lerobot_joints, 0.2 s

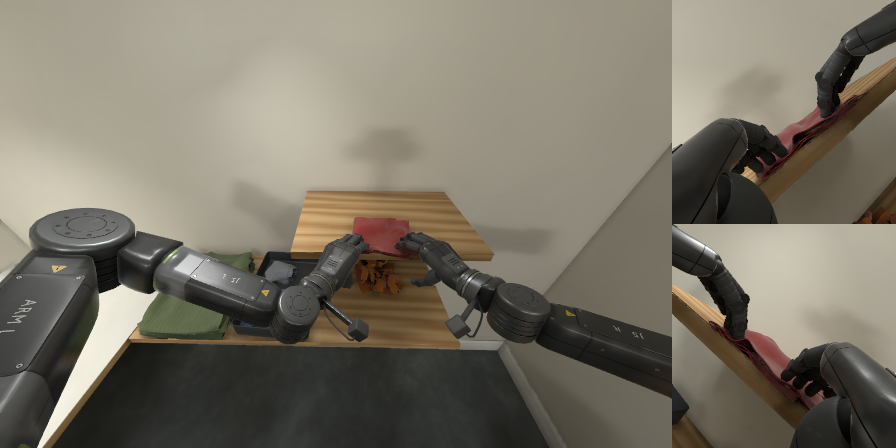R joints 56 73 -73 129 -11 -26 87, 469 -176 313, 61 35 -72, 62 36 70, 78, tips 15 1 124, 21 94 125, 3 94 125, -13 93 121, -27 94 107. L joints 94 25 -115 124 -10 -68 110, 465 -51 312, 61 -35 -71, -62 36 -70, 78, tips 15 -1 124, 21 -94 125, 4 -94 125, -12 -92 122, -27 -94 107. Torso joints 399. Base. Head 0 35. Camera 79 -1 708, 81 0 -58, 0 -100 0
{"right_j1.pos": 55.8, "right_j2.pos": 72.8, "right_j3.pos": -73.4, "right_j4.pos": 129.2, "right_j5.pos": -11.0, "right_j6.pos": -26.1, "right_j7.pos": 86.5, "right_grip.pos": 81, "right_thumb_x.pos": 14.8, "right_thumb_y.pos": 1.0, "right_thumb_z.pos": 124.5, "right_index_x.pos": 20.9, "right_index_y.pos": 93.5, "right_index_z.pos": 125.1, "right_middle_x.pos": 3.5, "right_middle_y.pos": 94.1, "right_middle_z.pos": 125.4, "right_ring_x.pos": -12.6, "right_ring_y.pos": 92.9, "right_ring_z.pos": 121.4, "right_little_x.pos": -27.4, "right_little_y.pos": 94.1, "right_little_z.pos": 107.3, "left_j1.pos": 94.3, "left_j2.pos": 25.4, "left_j3.pos": -115.5, "left_j4.pos": 123.5, "left_j5.pos": -9.8, "left_j6.pos": -67.7, "left_j7.pos": 110.0, "left_grip.pos": 81, "left_thumb_x.pos": 15.0, "left_thumb_y.pos": -1.4, "left_thumb_z.pos": 124.2, "left_index_x.pos": 20.7, "left_index_y.pos": -94.0, "left_index_z.pos": 125.3, "left_middle_x.pos": 3.7, "left_middle_y.pos": -94.2, "left_middle_z.pos": 125.4, "left_ring_x.pos": -12.3, "left_ring_y.pos": -92.4, "left_ring_z.pos": 121.9, "left_little_x.pos": -27.5, "left_little_y.pos": -94.3, "left_little_z.pos": 107.2, "t1.pos": 398.9, "forward.pos": 0.0, "left.pos": 0.0, "turn_left.pos": 0.0, "pan.pos": 0.1, "tilt.pos": 35.4}

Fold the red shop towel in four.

{"right_j1.pos": 55.0, "right_j2.pos": 73.6, "right_j3.pos": -73.2, "right_j4.pos": 130.5, "right_j5.pos": -11.5, "right_j6.pos": -26.6, "right_j7.pos": 86.9, "right_grip.pos": 78, "right_thumb_x.pos": 14.9, "right_thumb_y.pos": 1.1, "right_thumb_z.pos": 124.5, "right_index_x.pos": 21.5, "right_index_y.pos": 92.1, "right_index_z.pos": 125.4, "right_middle_x.pos": 3.5, "right_middle_y.pos": 91.1, "right_middle_z.pos": 125.4, "right_ring_x.pos": -12.6, "right_ring_y.pos": 93.1, "right_ring_z.pos": 121.4, "right_little_x.pos": -27.3, "right_little_y.pos": 94.3, "right_little_z.pos": 107.7, "left_j1.pos": 94.2, "left_j2.pos": 25.3, "left_j3.pos": -115.5, "left_j4.pos": 123.9, "left_j5.pos": -9.4, "left_j6.pos": -67.9, "left_j7.pos": 109.8, "left_grip.pos": 78, "left_thumb_x.pos": 15.1, "left_thumb_y.pos": -1.5, "left_thumb_z.pos": 124.3, "left_index_x.pos": 20.9, "left_index_y.pos": -90.5, "left_index_z.pos": 125.8, "left_middle_x.pos": 4.1, "left_middle_y.pos": -91.8, "left_middle_z.pos": 125.6, "left_ring_x.pos": -12.3, "left_ring_y.pos": -92.4, "left_ring_z.pos": 121.9, "left_little_x.pos": -27.3, "left_little_y.pos": -94.6, "left_little_z.pos": 107.7, "t1.pos": 398.8, "forward.pos": 0.0, "left.pos": -0.2, "turn_left.pos": 0.0, "pan.pos": 0.1, "tilt.pos": 35.4}
